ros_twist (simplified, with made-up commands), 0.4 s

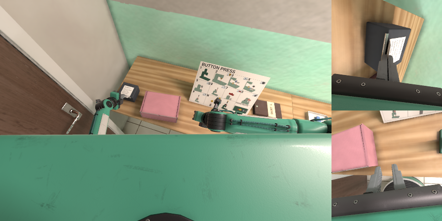R 416 -183 991, 47 12 -87, -18 -96 -23, 22. L 623 295 875, 73 -23 -64, 61 -20 77, 0. Base. Camera 116 -1 1695, 43 0 -90, 0 -100 0

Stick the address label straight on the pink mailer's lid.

right_twist: {linear: {x: 0.000, y: 0.000, z: 0.000}, angular: {x: 0.00, y: 0.00, z: 0.00}}
right_gripper: {position: 0.022}
left_twist: {linear: {x: 0.008, y: -0.003, z: 0.056}, angular: {x: 0.00, y: 0.00, z: 0.00}}
left_gripper: {position: 0.000}
cmd_vel: {linear: {x: 0.000, y: 0.000}, angular: {z: 0.000}}
